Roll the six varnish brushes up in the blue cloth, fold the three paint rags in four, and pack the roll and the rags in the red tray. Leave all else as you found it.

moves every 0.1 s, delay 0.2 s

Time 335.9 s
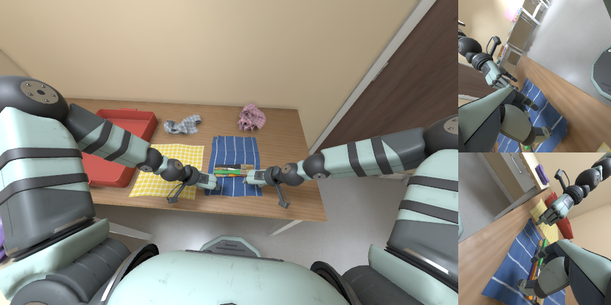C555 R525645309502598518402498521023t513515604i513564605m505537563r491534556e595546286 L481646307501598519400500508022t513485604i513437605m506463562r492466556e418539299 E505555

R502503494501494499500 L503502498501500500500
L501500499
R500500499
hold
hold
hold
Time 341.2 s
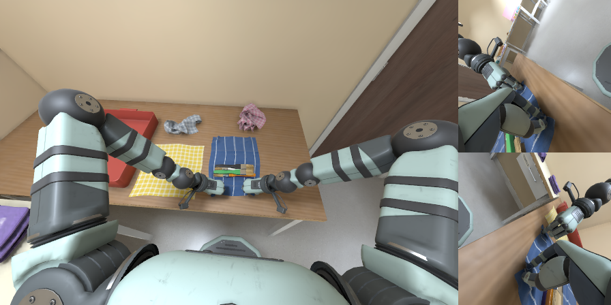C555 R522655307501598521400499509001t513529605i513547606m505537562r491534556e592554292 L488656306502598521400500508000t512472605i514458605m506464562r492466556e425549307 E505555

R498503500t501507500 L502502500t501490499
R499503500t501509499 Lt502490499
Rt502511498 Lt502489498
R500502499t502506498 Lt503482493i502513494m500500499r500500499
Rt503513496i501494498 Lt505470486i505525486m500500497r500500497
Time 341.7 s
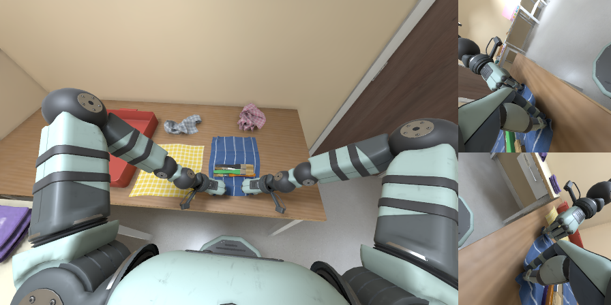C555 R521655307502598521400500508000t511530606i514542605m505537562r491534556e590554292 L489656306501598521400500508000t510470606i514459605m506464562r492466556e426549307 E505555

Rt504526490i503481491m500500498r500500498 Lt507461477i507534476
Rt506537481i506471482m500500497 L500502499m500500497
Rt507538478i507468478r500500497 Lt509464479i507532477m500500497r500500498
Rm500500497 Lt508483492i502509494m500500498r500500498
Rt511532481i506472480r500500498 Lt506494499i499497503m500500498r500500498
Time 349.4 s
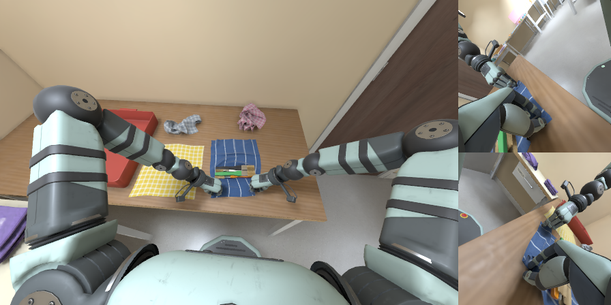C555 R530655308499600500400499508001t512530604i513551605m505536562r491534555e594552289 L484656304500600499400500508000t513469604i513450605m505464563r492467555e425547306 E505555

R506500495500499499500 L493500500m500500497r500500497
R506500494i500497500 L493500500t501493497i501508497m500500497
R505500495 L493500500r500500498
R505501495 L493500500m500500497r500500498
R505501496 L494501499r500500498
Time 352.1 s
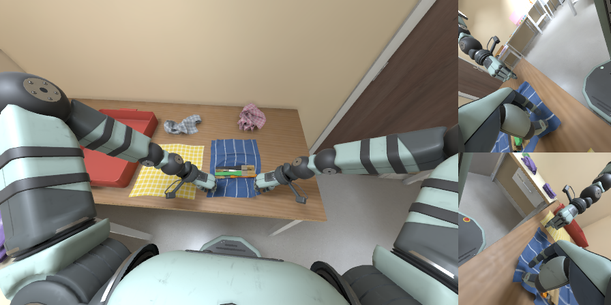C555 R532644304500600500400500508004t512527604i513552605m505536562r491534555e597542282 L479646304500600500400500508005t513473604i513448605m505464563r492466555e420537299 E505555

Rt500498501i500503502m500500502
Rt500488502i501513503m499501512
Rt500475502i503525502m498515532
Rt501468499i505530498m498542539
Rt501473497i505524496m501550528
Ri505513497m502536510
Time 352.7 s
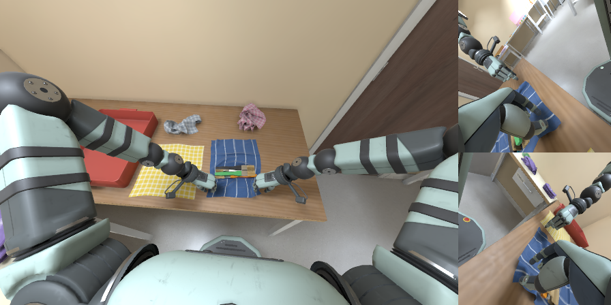C555 R532644304500600500400500508023t512516607i514565608m504538577r491534555e597542282 L479646304500600500400500508005t513473604i513448605m505464563r492466555e420538299 E505555

Rm502519501
hold
L500499499
hold
Lt500502501i500497501m500500501
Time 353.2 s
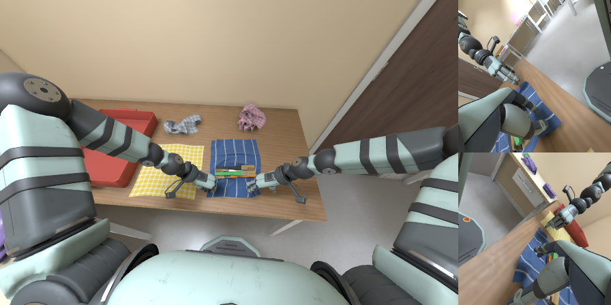C555 R532644304500600500400500508081t513490603i520589604m505589606r491534555e597542282 L479646304500600500400500508005t513473604i513448605m505464563r492466555e420538299 E505555

Lt499511502i500486502m499499512
Lt499524502i503474502m498485532
Lt500532499i506472499m499460539
Lt501527496i506477496m501450528
Li504487497m502466511
Lt500507498m501480501
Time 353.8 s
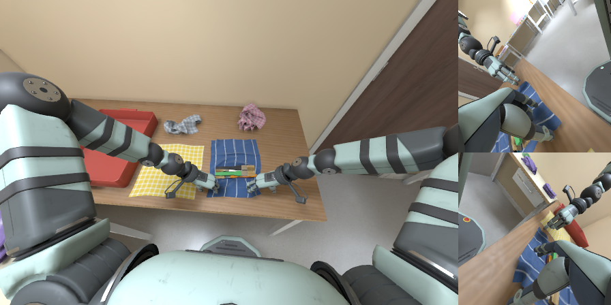C555 R532644304500600500400500508081t513490603i520589604m505590606r491534555e597542282 L479646304500600500400500508045t512495607i516424608m504450595r492466555e420537299 E505555

hold
hold
hold
Rt500503501m500499500 Lt500498501i500501500
R499501500t500508501i500497501m500496499 L501500499t500491502i500504501m500504500
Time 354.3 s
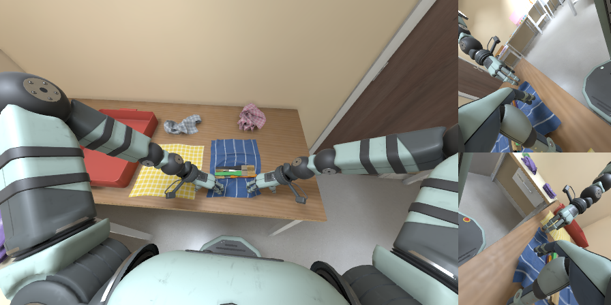C555 R532644304500600500400500508081t513490603i520589604m505590606r491534555e597542282 L479646304500600500400500508081t512511603i520411605m505410606r492466555e420537299 E505555

R497502500500499500500t500511501i500493501m500493500 L502501499t500488502i500507501m500507500
R496502500501498500500t500512501i500490501m500491500 L503502500t500489501i501507500m500510500
R496502500501498500500t500511500i500490500m500489500 L503502500i501506499m500511500
R496502500t500511500i500490500m500489500 L503501499500499500500m500511500
R496502500500499500500t500510500i500490500m500489500 L503501499t500497499i500505499m500511500
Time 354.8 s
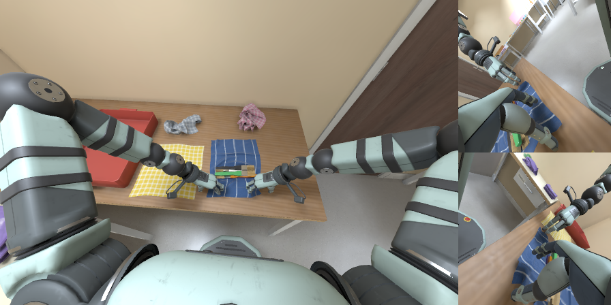C555 R531645304500600500400500506066t513502605i520580606m505581605r491534555e596543283 L480647305500600500400500508066t512500605i520422607m505419605r492466555e420538300 E505555

R496503500500498500500t500506500i500489500m500489500 L503502499t500497498i500507499m500511500
R495503500500498500500t500505500i500491500m500493500 L503503500t500494499i500509500m500507500
R495503500500498500500i500496500m500495500 L503503500t500492500i500506500m500505500
R495503501500498500500t500503500i500497500m500496500 L503502500500499500500t500491500i500505500m500504500
R495503500500498500500t500503499i500496499m500497499 L503502499t500496500i500504500
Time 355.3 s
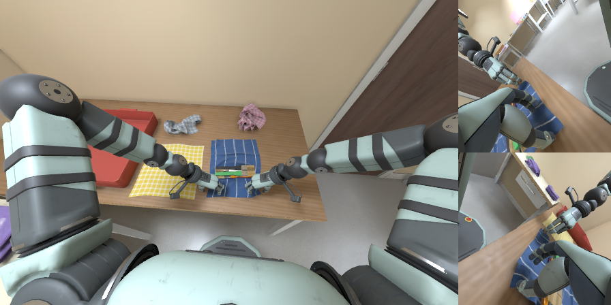C555 R529647305500600500400500504039t513514605i520564606m505566605r491534555e594544286 L482648305500600500400500507046t512492605i520432605m505434606r492466555e422539301 E505555

R496503500t499500500i500499500m500499500 L503502499t500497500
R496503500500499500500t499500500m500499500 L504502500m500502500
R496503500500498500500i500501500 L504502500500499500500t501491498i499504499m500504498r500500499
R496503500501498500500 L503502500t500499500i500501500m501500500r500500501
R496502500t500501500 L502501499r500500501
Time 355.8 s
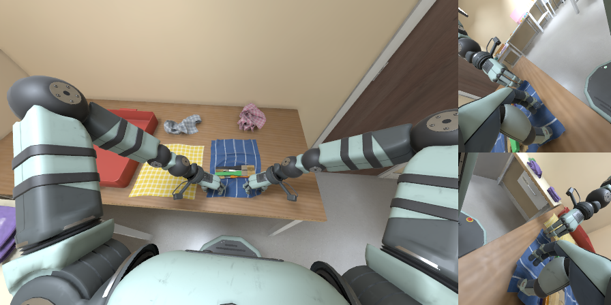C555 R526649305500600500400500500035t512515605i520563606m505563605r491534555e591546288 L484649305500600500400500506035t512485605i520437605m505438605r492466555e424541303 E505555

R497502500500499500500 L502501499
R497502500500498500500 L502501499t500501500i500499500m500499500
hold
L501500499
hold
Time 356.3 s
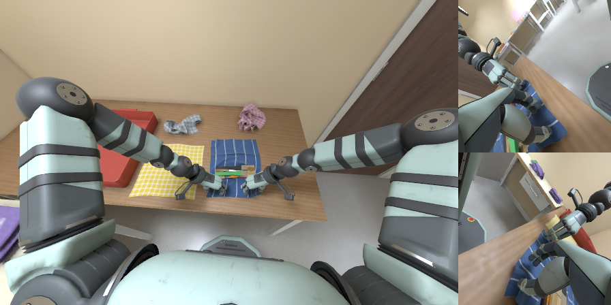C555 R525650306500600500400500497034t512516605i520562605m505562605r491534555e589547290 L485650305500600500400500505034t513484605i520438605m506438605r492467556e425542304 E505555

hold
R500502499 L499503499
R500505499 L499506499
R500506499 L500506499
R500506498500501501500 L500506500501499500500
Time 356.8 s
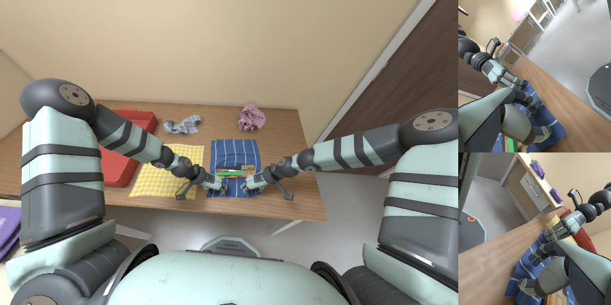C555 R525651306500600500400500497034t512516605i520562605m505562605r491534555e589547291 L485651305500600500400500505034t513484605i520437605m506438605r492467556e425542304 E505555

R500506498 L500506500
R501506499 L500506499
hold
R500501499
hold
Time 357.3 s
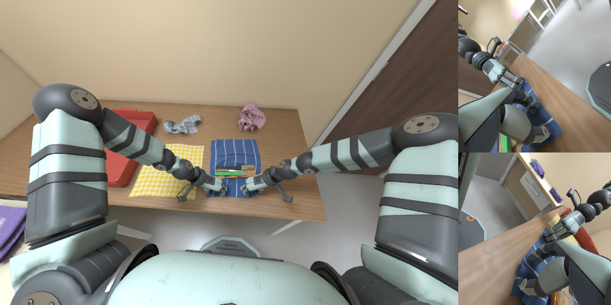C555 R525655305499600500400499498034t512516605i520562605m505562605r491534555e589551291 L485655305500600500400500504034t513484605i520437605m506438605r492467556e426546305 E505555

hold
L500500499
R500500499 L500501499
R500501499 L500502499
R500502499 L500502499
R500502499 L500502499
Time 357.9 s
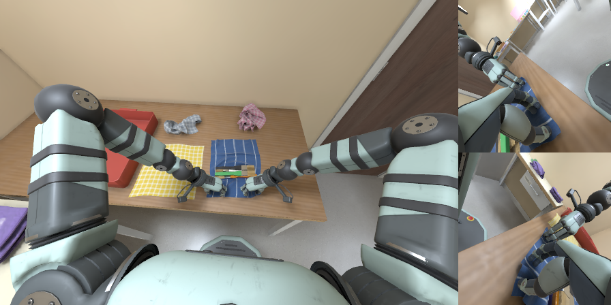C555 R525655305499600500400499498034t512516605i520562605m505562605r491534555e589551292 L485655305500600500400500504034t513484605i520437605m506438605r492467556e426546306 E505555

R500503499
L499503499
Rt501500500 L499502500
R500502500499500500500
hold
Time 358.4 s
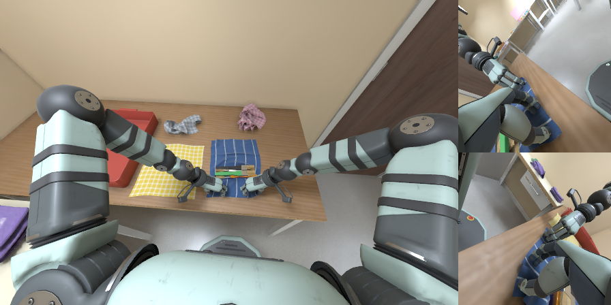C555 R525656306500600501400500498034t512516605i520562605m505562605r491534555e589552292 L486656306500600501400500504034t512485604i520438605m506438605r492467556e426547306 E505555

Lt500499500
Rt500501500
hold
Rt500502500i500499500m500498500 Lt500498500i500501500m500502500
Rt500505500i500495500m500495500 L500502499t500495500i500505500m500505500
R499502498 L501502499
R498502498t500505500i500495500m500495500 L502502499t500495500i500505500m500505500
R497502498t500505500i500495500m500495500 L502502499t500495500i500505500m500505500
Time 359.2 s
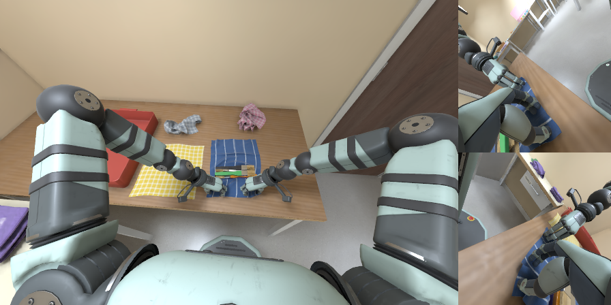C555 R525656306500600500400500498032t513516605i520561605m505560605r491534555e588551293 L486656306500600500400500504032t513484604i520439605m506440605r492467556e426547306 E505555

Rt500505500i500495500m500495500 L502502499t500495500i500505500m500505500
R498502499t500505500i500495500m500495500 Lt500495500i500505500m500505500
R498502499t500505500i500494500m500495500 L501502499t500495500i500506500m500505500
R498502498t500505500i500494500m500495500 L502502499t500495500i500506500m500505500
R498502498t500505500i499493500m500495500 L502502499t500495500i500507500m500505500
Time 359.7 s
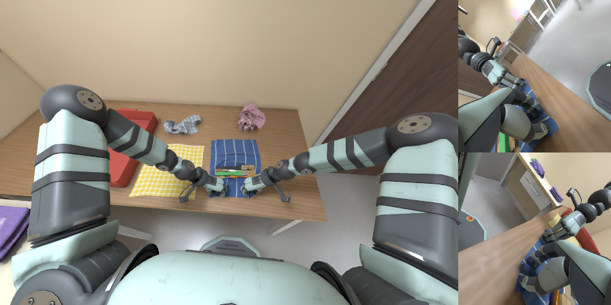C555 R523656306500600500400500498020t512522605i520555606m505553605r491534555e588552293 L487656305500600500400500504019t512478605i520445606m506447605r492467556e427547306 E505555

R498502498t500505500i499493500m500495500 L501503499t500495500i500507500m500505500
R498502498t500506500i500492499m500495500 L501503499t500495500i500507499m500505500
R499503499t500506500i500492499m500495500 L501502499t500495500i500508499m500505500
R499503499t500506500i500492499m500495500 Lt500494500i500508499m500506500
R499502498t500506500i499498499m500494500 L501503499t500494500i499508499m500506500
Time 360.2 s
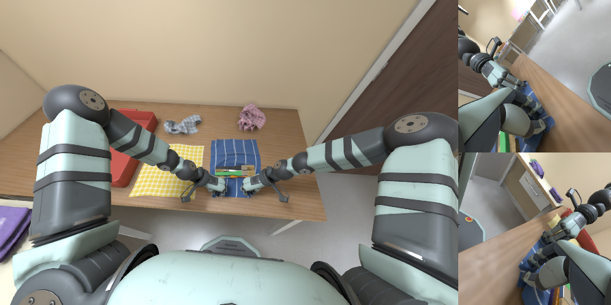C555 R522655306499600500400499498005t512529605i520547606m505545606r491534555e587552293 L489655305501600500400501504005t512471605i520452606m506455605r492467556e428547307 E505555

R498502498i499498499m500497499 L501503499t500493499i499506498
Rt501512496i498494498m499495497r500500499 L501503499t501489496i498506498m499505497r500500499
R499503499t502520492i497489496m499492495r500500497 Lt502480493i497508497m498509495r500500498
Rt503524489i496488495m499488493 L500502499t503474489i496511495m498511493r500500497
R500502499 Lm499512493
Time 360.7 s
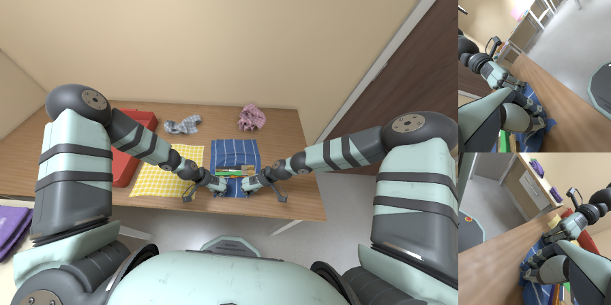C555 R521655306500600500400500498000t512532606i520542605m505541606r491534555e586552294 L490655306500600501400500504000t512470606i521460605m506459606r492467556e429547307 E505555

Ri498489495r500500498 Li497511495r500500498
Ri501488495r500500498 Lr500500498
Rr500500498 Lr500500498
Rr500500498 Lr500500498
Rr500501498 Li496508496r500500498
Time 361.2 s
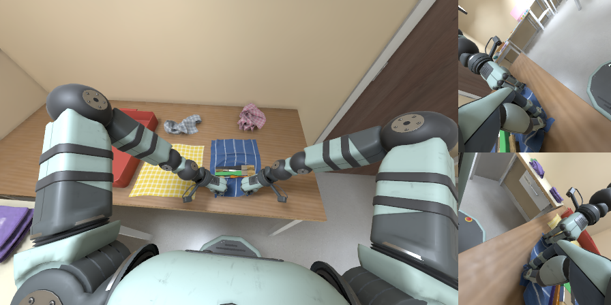C555 R520655306500600500400500498000t511532605i516542605m504540606r492534551e586552294 L490655305500600501400500504000t511469605i520461604m505460606r492466552e429547307 E505555

R500501499r500501498 Lr500500498
R500499499r500501498 L500499499r500499498
R501497499 L500497500
R501494500m500490494r500501499 L500494500r500499499
R500493500r500501499 L500492500r500499499
R499492499 L500492500
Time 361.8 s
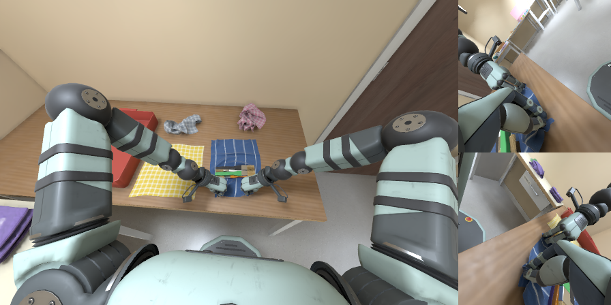C555 R521655305500600500400500498000t511532605i516542605m504540606r491535548e586551293 L490655305500600500400500504000t511468605i521462604m505459606r492466548e429546307 E505555

R500492500 L500493499r500499499
R500493500 L500494500499500500500
R500494500 L500494500
hold
hold
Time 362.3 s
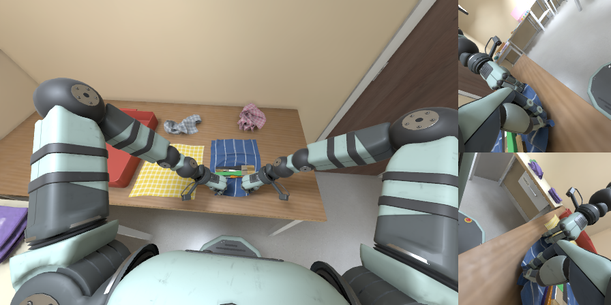C555 R521651306500600500400500498000t511532605i516542605m505540606r491536547e586548292 L490651306500600500400500504000t511468605i521462604m505459606r492464547e429543305 E505555

hold
hold
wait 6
R500496501498500500500 L499496502498500500500
R501492504496500500500 L499492504496499500500
R501491506495500500500 L499491505495499501500
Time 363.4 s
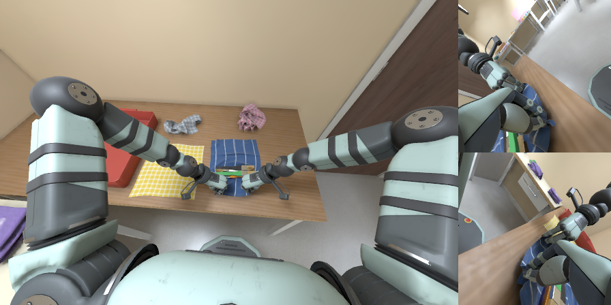C555 R521650306500600499400500498000t512532605i516542605m505540606r491536547e586548292 L490650306500600499400500504000t511468605i521462604m505459606r492464547e429542305 E505555

R501491506494501500500 L500491506495499501500
R501491507494501500500 L500491507494499500500
R501491508494500500500 L500491508493499500500
R501491509494500500500 L499491509494499501500
R502491510493500500500 L499491509494499501500
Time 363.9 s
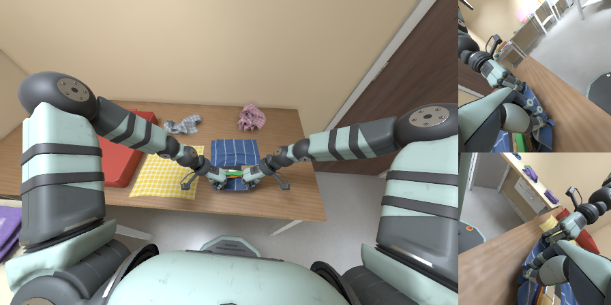C555 R521646310499599489400499499000t512533605i516542605m505540606r491536547e586546291 L489646309499599488400499502000t511468605i521462604m505459606r492464547e428540304 E505555

R502490510493500501500 L499490510493500501500
R502491511494500501500 L499491511493500501500
R502493512494500500500 L500493512493500500500
R502495512493500500500 L500495512493500500500
R502496513492500501500 L499496513493500501500
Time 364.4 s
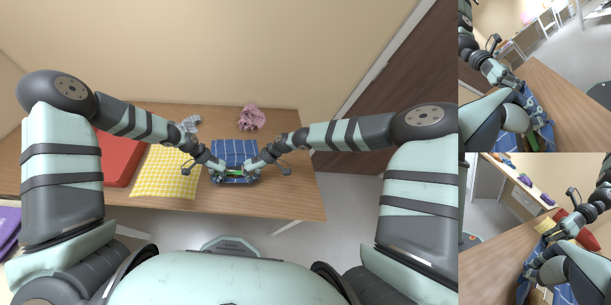C555 R522641316498597476400498499000t512533605i516542605m505540606r491536547e584546292 L489641315498597476400498502000t511468605i521462604m505459606r492464547e429539303 E505555

R502498514492500501500 L499498514492500501500
R502499514492500500500 L500499515491500501500
R502499514491500500500 L500499515492500501500
R502500514491500501500 L500500514492500501500
R502502513492500501500 L500501513492500500500
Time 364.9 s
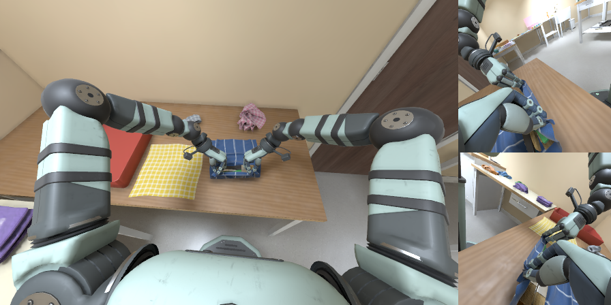C555 R523639323498592461400497500000t512533605i516542605m505540606r491536547e581551296 L489639323496592461400497502000t511468605i521462604m505459606r492464547e430544306 E505555

R503504512493500500500 L500504513492500500500
R502505511493500500500 L500506512493500501500
R502506511493500501500 L500506510494500501500
R502507510494500501500 L500507509494500501500
R501508508495500500500 L500507508494500500500
